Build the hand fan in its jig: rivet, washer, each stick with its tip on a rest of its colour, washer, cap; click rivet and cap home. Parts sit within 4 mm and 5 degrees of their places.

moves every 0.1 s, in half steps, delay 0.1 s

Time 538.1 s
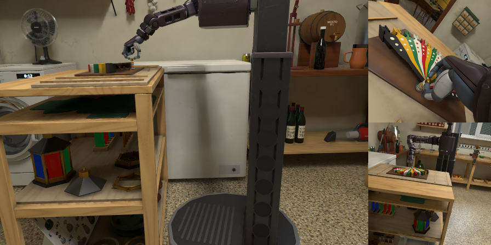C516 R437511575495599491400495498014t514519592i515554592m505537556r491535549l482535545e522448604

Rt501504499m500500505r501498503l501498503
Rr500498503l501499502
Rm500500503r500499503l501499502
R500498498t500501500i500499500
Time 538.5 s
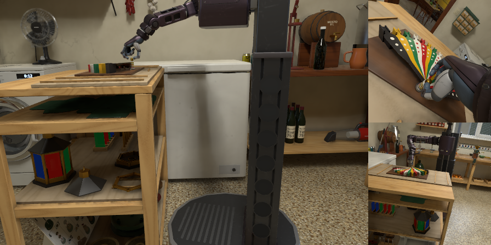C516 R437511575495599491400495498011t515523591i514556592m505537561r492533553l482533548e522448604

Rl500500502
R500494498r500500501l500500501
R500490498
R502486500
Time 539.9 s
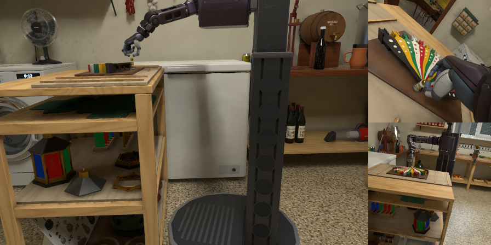C516 R437508575495599491400495498003t515528591i515550592m505537562r492533555l482533550e523447604

Rt500497500i501495500
Ri501495500
Rt500502499i500497499
Rt501513494i502490493m500500498r500501499l500500499
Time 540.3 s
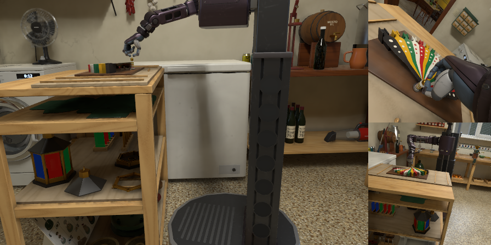C516 R437508575495599491400495498002t515526590i516544592m505537562r492533555l482533550e523447604

Rt500505500i500498500m500499500r500501501l501500500
Rt500503501i500500501l500500501
Rt500502502m500500501r500500501l500500501
Rt500504500
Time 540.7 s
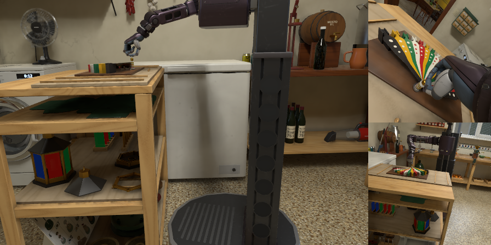C516 R437508575495599491400495498000t515532591i516543592m505536562r492534556l482533550e523447604

Rt500505500
Rt500502498i500497498m500500499r500500499l500500499
Rt500502498m500500497r500500497l501500498
hold
Rm500500497l501500498
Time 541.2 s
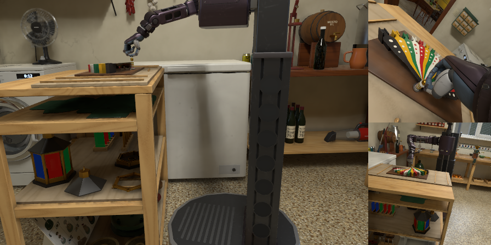C516 R437508575495599491400495498000t514533590i516542591m506537561r492534554l482533549e523447604

Rm500500498r500500498l500500498
Rm500500498r500501498
Rl500501499
Rl500501499
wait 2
R502502500
R502508500
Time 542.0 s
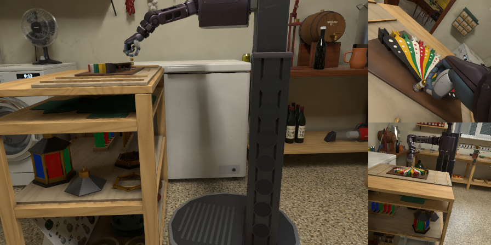C516 R438508575495599491400495498000t514533590i516542591m506537558r492535551l482534546e523447604

R502510500
R502510498i501498499
R500508498t501502499
R500510498t501506497i501494497
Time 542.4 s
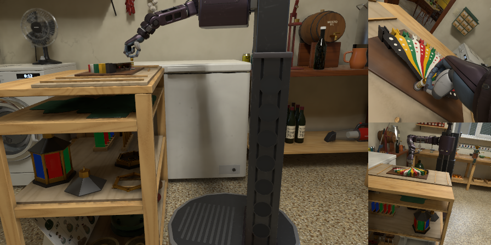C516 R438509576495599491400495498000t514533590i517542591m506537558r492535551l482534546e523448604

R500514498t503516490i503485489
R502516498t505525481i505478479m500500498r500500499l500500499
R502520498t505526480i505477478r500500498l500500498
R502522498m500500497
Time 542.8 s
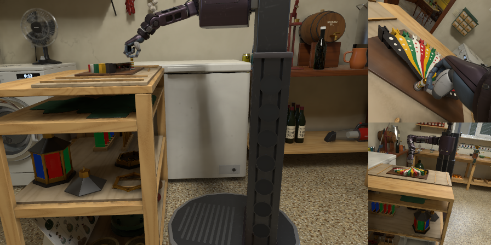C516 R438510576494599491400494498000t514534589i517542590m506537556r492535550l482534545e523448604

Rr500500498l500501498
Rm500500498r500501498
Rm500501498
Rl500501499
Rr500501499
hold
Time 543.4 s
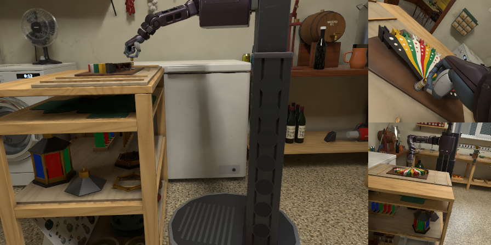C516 R438510576494599491400494498000t514535589i517542590m506538553r492536547l481536543e523448604

hold
R500510498t505522483i505480482m500500501l500499500
R500500498t503510494i502492493m500499504r500499503l501498502
R500496498t501495500i499508500m500499507r500498507l501498505
R500492498t500488502i498515501m500501506r500498505l501498506
Rm500500506
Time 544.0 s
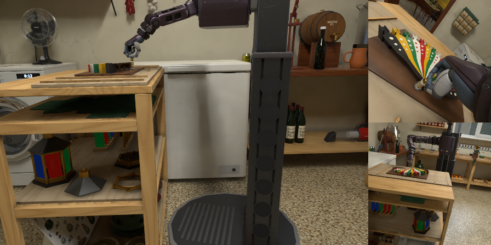C516 R438510576495599491400495498000t515534589i516545590m506537558r492535551l482533546e523448604

R502494498r500500502l500500503
Rt500497500
hold
Rr500500502
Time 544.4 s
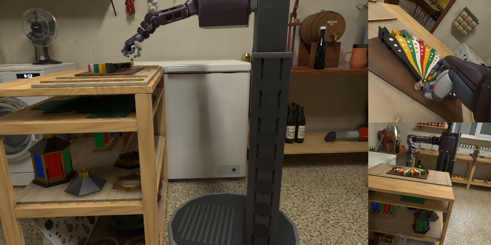C516 R438509576495599491400495498011t514523591i514557591m506537562r492534555l482533550e523448604

hold
R500506496
R500512496
R498516494
R498512494
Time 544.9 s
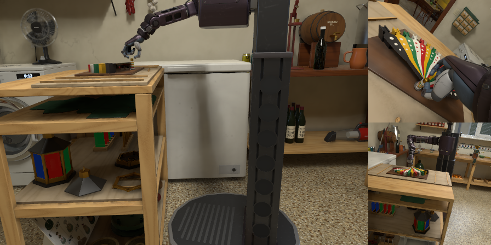C516 R438511575495599491400495498011t514523591i514557591m506537562r492534556l482533550e523448604

Re492496498
hold
hold
R502500498
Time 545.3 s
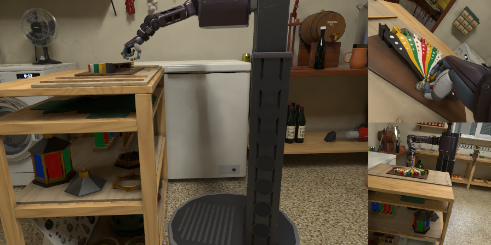C516 R437512575495599491400495498011t514523591i514557591m506537562r492534556l482533550e522448604

hold
Rt500505500i500495500
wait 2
Rt500497500i500495500
Ri500495500
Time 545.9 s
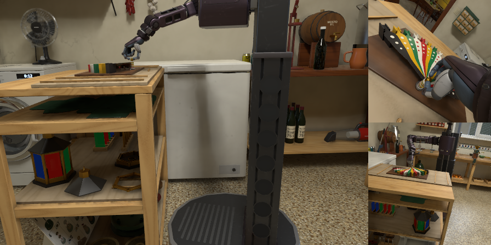C516 R438512575495599491400495498006t514526591i515552591m506537562r492534556l482533550e522448604

hold
Rt500499500i500499500
Rt500503499i500498499m500500499r500500499l500500499
Rt501504498i501498498m500500497r500500497l500500498
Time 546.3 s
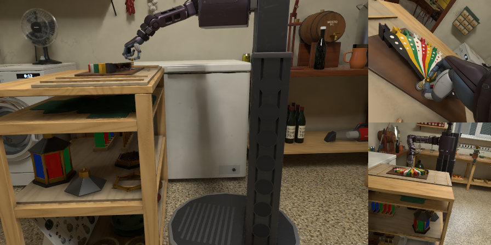C516 R437512575495599491400495498006t514524591i515549592m506537562r492534556l482533550e522448604

Rt501504498i501497498
Rt500502499m500500497l501500498
Rm500500497r500500498l500500498
Rr500500498
Rt500502500i500497499l500500498
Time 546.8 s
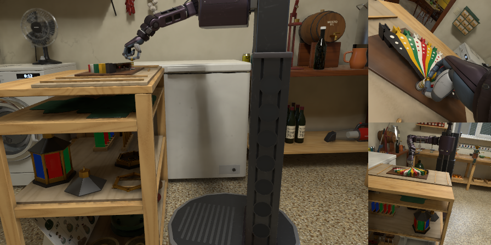C516 R437512575495599491400495498004t515526590i516548591m506537558r492534552l482533547e522448604

Rm500500499r499501498l500501499
Ri500496499l500501499
Rt500503499
hold
Rm500500499
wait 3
R500498498
R500496498
R500494498
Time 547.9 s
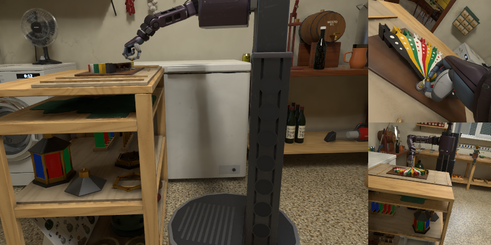C516 R437511575495599491400495498004t515526590i515548592m506537556r491535550l482534545e522448604

R502492498
hold
Rt500504499i501495498
hold
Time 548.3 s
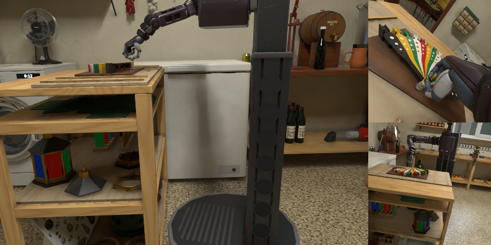C516 R437511575495599491400495498003t515526591i515548592m506537556r491535550l482534545e522448604

hold
Rt500503499i501496498m500500501
hold
hold
Rr500500501
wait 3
Rt500501500i500498499
Rt500499500i500499500
Rt500498500i500502500
R502498498t500495500i500505500
Rt499490500i499513499m500500502r500500501l500500501
Rt498482503i497523500m500500504r500500502l501499502
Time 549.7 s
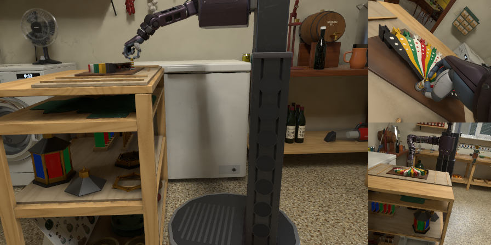C516 R438510575495599491400495498008t515523591i516551593m506537557r491535551l482534546e522448604

Rt498481508i497524507l501499503
Rt499487506m499500503r500500502
Rm499500502r500500502l500499502
Rt500497501i500501501l500500502
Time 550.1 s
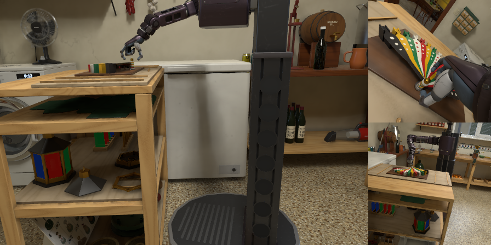C516 R438510575495599491400495498041t513503598i512577599m505537562r491535554l482533550e522448604

Rm500500501
Rr500499501
R500494498
R502486498
R502472498
R502454498
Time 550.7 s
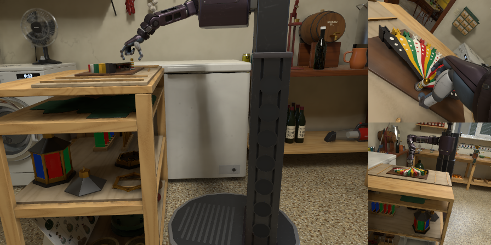C516 R438509575495599491400495498042t513502598i512577599m505537562r491534555l482533550e523447604

R505440510
R510434529
R518432563
R528432599
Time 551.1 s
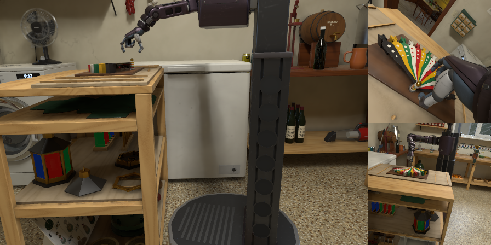C516 R439498579495599491400495498042t513502598i512577599m505537562r491534555l482533550e528444605

R536434628
R542438644
R542450644
R538468630
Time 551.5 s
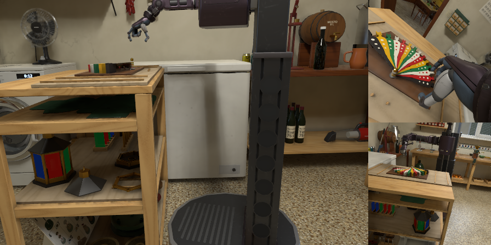C516 R446486604495599490400495498042t513502598i512577599m505537562r491534555l482533550e538443605

R528484603
R520494571
R512498539
hold
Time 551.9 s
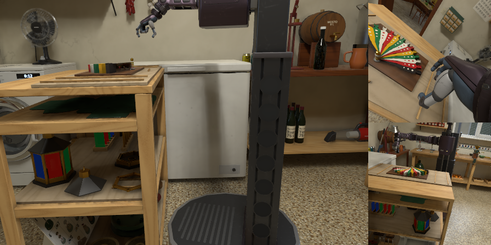C516 R451483623495599490400495498042t513502598i512577599m505537562r491534555l482533550e538443605

hold
hold
hold
hold
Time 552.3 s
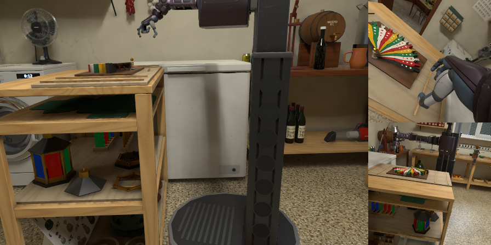C516 R451483624495599491400495498042t513502598i512577599m505537562r491534555l482533550e538443605

R498500498
hold
hold
hold
hold
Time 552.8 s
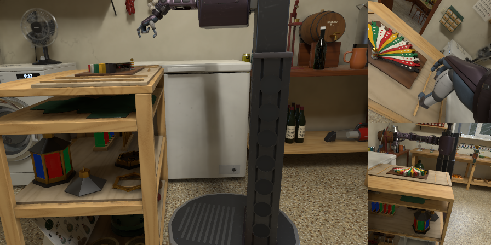C516 R451483624495599491400495498042t513502598i512577599m505537562r491534555l482533550e537443605

hold
hold
hold
hold
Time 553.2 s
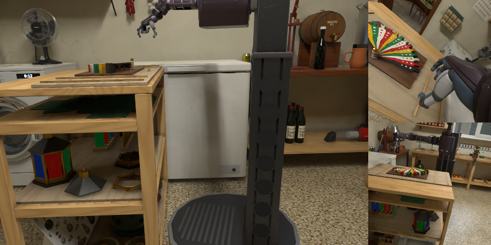C516 R451483624495599491400495498042t513502598i512577599m505537562r491534555l482533550e537443605

hold
hold
hold
hold
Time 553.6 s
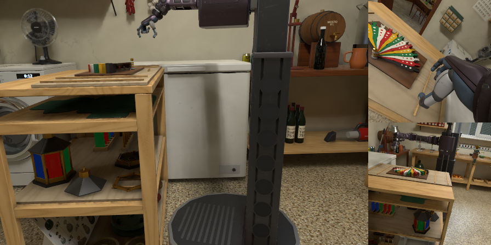C516 R451483624495599491400495498042t513502598i512577599m505537562r491534555l482533550e537443605

done
